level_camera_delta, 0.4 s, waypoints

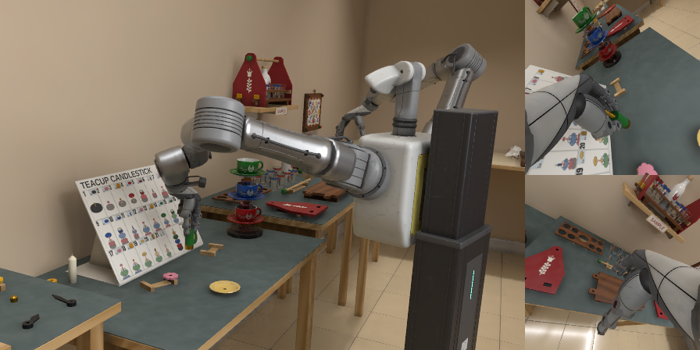R 365 238 2114, 0 100 0, -76 0 65, 104, tips 9 -10 133, 25 112 135, 7 113 135, -11 113 131. L -187 444 1467, 0 100 -1, -22 -1 -98, 16, tips 16 -33 134, 26 -65 135, 6 -66 135, -11 -46 61. Base. Camera 570, 1 19 98, 100 -5 0

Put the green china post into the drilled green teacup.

R500500501500500500500 L504443586501467501486t502468487i497515494m500515493r500500500 B500500500
